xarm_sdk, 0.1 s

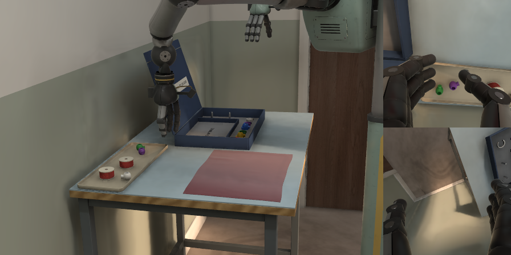R 514 -317 300, 0 0 -100, 0 100 0, 126, tips 0 -75 145, 23 74 147, 0 74 147, -23 74 147. L 479 365 84, 1 1 -100, -36 93 1, 36, tips 0 27 145, 23 -26 147, 0 -26 147, -23 -26 146. Base. Camera -499 1568 535, 57 -77 -28, -81 -58 -4
right.set_servo_cartesian([513.5, -317.1, 299.6, 180.0, 0.0, -180.0])
right.set_gripper_position(850)
right.move_thumb(0.0, -75.3, 145.1)
right.move_index(23.0, 73.7, 146.7)
right.move_middle(0.0, 73.7, 146.7)
right.move_ring(-23.0, 73.7, 146.7)
left.set_servo_cartesian([479.4, 364.6, 83.6, 179.3, 0.6, -158.7])
left.set_gripper_position(240)
left.move_thumb(0.0, 27.4, 144.8)
left.move_index(23.0, -25.8, 146.5)
left.move_middle(0.0, -25.8, 146.8)
left.move_ring(-23.0, -25.7, 146.3)
base.move(0.0, 0.0, 0.0)

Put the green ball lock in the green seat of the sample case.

right.set_servo_cartesian([514.1, -317.6, 298.5, 179.9, -0.1, -180.0])
right.move_index(23.0, 73.6, 146.8)
right.move_middle(0.0, 73.6, 146.8)
right.move_ring(-23.0, 73.6, 146.8)
left.set_servo_cartesian([533.5, 382.5, 70.8, 179.7, 0.1, -158.1])
left.set_gripper_position(238)
left.move_thumb(0.0, 27.6, 144.7)
left.move_index(23.0, -26.0, 146.5)
left.move_middle(0.0, -25.6, 146.8)
left.move_ring(-23.0, -25.6, 146.3)
base.move(0.0, 0.1, 0.0)
